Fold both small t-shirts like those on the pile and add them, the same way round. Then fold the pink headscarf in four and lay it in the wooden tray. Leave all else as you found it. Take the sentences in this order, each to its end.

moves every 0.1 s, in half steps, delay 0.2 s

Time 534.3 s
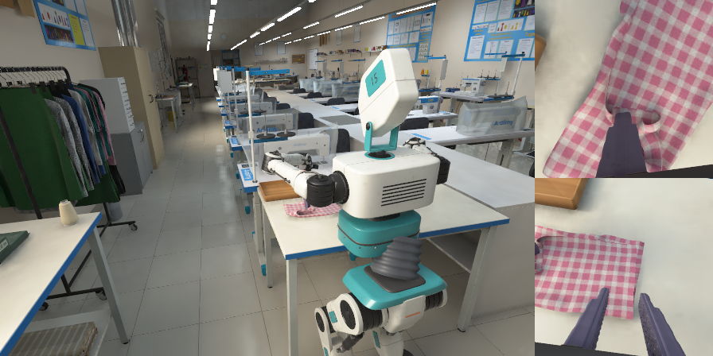C522 R598669587488583555598500521043e672607586 L546687598507599493573490432000e502603541

L501506498
L502506497500502500520
L504506493
L504508493501500503513
L508508491
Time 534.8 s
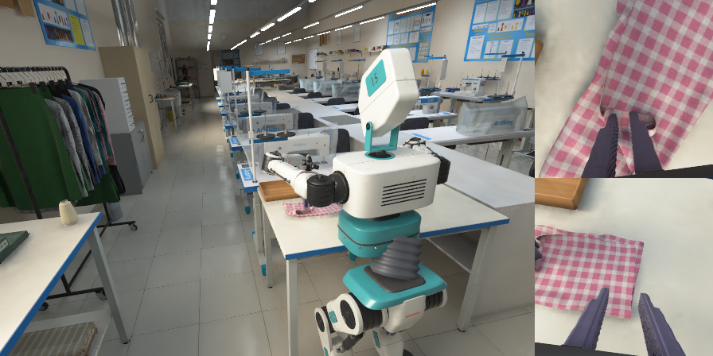C522 R599669587488583555598500521043e672607586 L547687598508600493572490431020e502603541

L508506491500500500510
L509506489500500500500
L507506490500500500510
L510506488
L508506488499500502510
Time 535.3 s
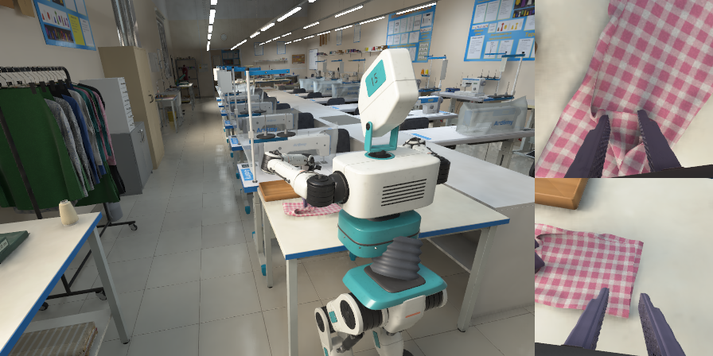C522 R598669587488583555598500521043e672607586 L548687596506600495572492431040e501602541

L509506489
L508506491500500500510
L509504489
L509506489498500499510
L509504489
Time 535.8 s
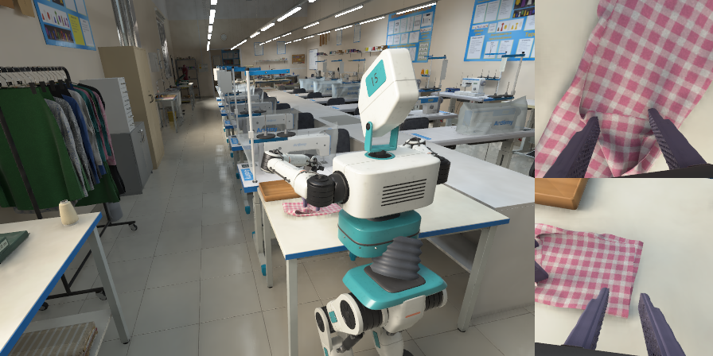C522 R599669587488583555598500521043e672607586 L551687594504600497572494431070e501601541

L509504489499500502510
L509506489
L508506491
L508504491498500499497
L507504490
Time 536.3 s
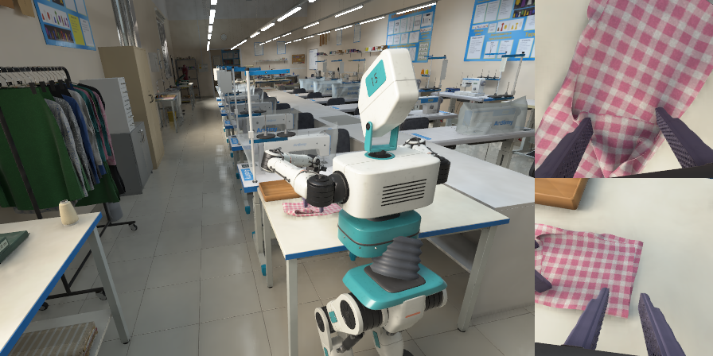C522 R599669587488583555598500521043e672607586 L553687592503600497572496431090e501600541

L504506493498500499490
L502506497498500499490
L502504497498500499490
L502504497498500499509
hold
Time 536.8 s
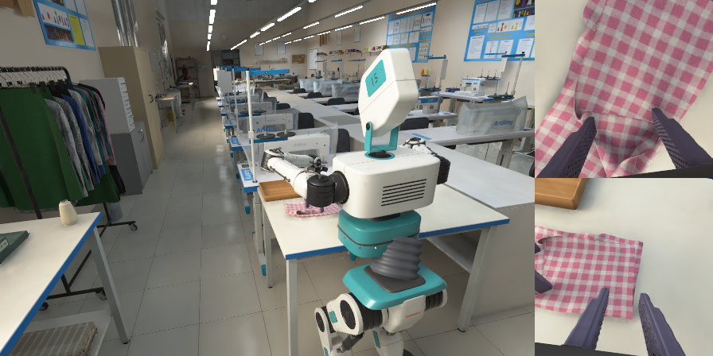C522 R598669587488583555598500521043e672607586 L554687591503600498573497431080e501600541

hold
hold
hold
hold
L499488497498500499496
L499472497498500499490
